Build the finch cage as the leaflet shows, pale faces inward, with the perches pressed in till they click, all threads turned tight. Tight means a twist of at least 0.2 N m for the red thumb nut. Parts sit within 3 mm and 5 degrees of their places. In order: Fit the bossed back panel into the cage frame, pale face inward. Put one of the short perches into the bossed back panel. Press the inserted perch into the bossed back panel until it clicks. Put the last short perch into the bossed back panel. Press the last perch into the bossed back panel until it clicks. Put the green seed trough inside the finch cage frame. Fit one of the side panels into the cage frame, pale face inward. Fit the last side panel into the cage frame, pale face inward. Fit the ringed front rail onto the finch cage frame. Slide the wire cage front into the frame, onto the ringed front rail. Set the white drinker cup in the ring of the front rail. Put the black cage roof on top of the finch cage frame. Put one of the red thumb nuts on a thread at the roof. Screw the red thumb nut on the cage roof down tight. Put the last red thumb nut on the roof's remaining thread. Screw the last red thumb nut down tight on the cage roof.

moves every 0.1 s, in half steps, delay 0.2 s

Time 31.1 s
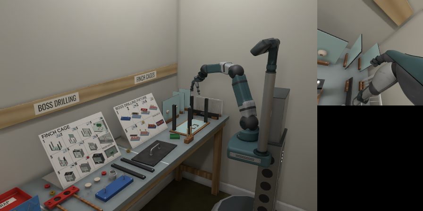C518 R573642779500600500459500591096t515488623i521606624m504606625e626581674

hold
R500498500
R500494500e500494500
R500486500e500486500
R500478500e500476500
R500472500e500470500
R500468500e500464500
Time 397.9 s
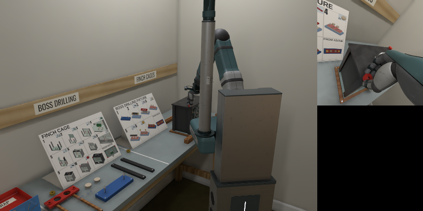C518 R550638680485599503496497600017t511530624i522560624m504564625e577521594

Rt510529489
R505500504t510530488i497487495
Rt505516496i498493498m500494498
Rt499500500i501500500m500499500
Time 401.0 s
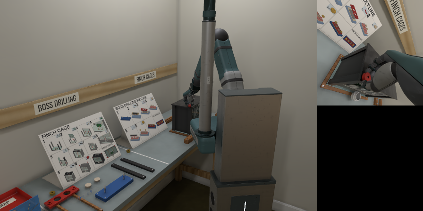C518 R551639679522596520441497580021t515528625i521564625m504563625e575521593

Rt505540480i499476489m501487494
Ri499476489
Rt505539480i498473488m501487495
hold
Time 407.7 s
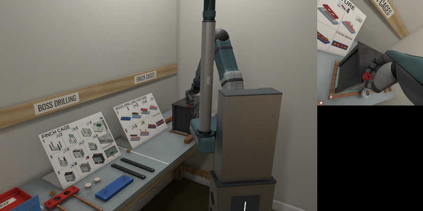C518 R551639679503600509468492595017t510530624i521562625m504563624e576521594

Rt512529489i499482493m501492497
Rt512530488
R506500502499506504500t513532487i498481492m501491497
R506500502499518514500
R506500502498528522500
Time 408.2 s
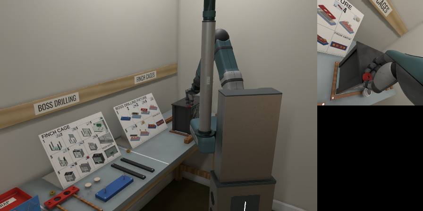C518 R551639680501600508471493595017t510530624i523561625m504563624e576521594

R507500504497532526500
R507500504497532526500t514532486m500490496
R509500502497528523500
R509500502499522517500t509531487i499483493
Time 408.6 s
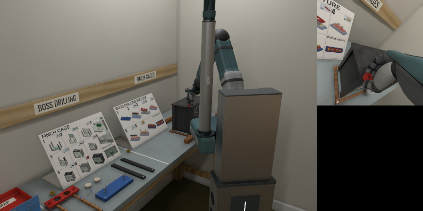C518 R550639680489599507487492599017t514530624i521560625m505563624e577521594

R509500502500512510500
Rt507532486i499482493m500488496
hold
hold
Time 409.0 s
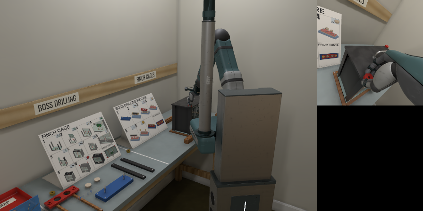C518 R550639680479597508503492600016t516531624i521560625m505564624e577521594

Rt504517495i499491497m500494498
Rt501500500i500500499m500499500
Rt500498500i500502500m500502500
Rt500497500i500504500m500504500
R503500500t500491499i499512500m500511500
Rt499490500i499513500m500508501
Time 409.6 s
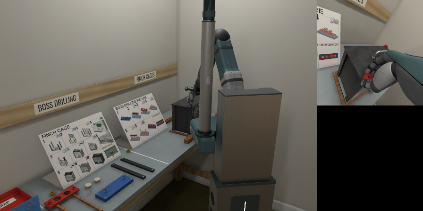C518 R551639680478597508503492600020t516528624i522561625m504564624e577521594

Rt499493500
Rt499498500i500503500
hold
Rt500501500
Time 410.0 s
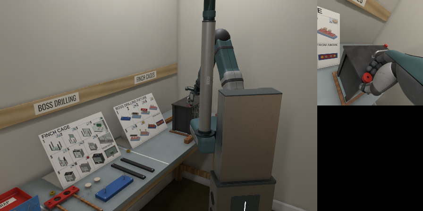C518 R551639680478597508504493600041t516518624i521574625m504573625e578521594

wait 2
R501476498t500489500i500511500m500512500
R503454490500498497500
R511442465499492492500
R518446440496486486500
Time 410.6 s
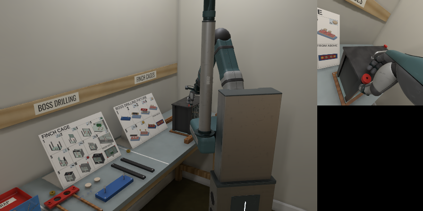C518 R551636680478597508503493600051t515514624i521580625m504580625e578520593

R524446427496484483500
R525448422496482483500
R525448422496482483500
R526448425496482483500
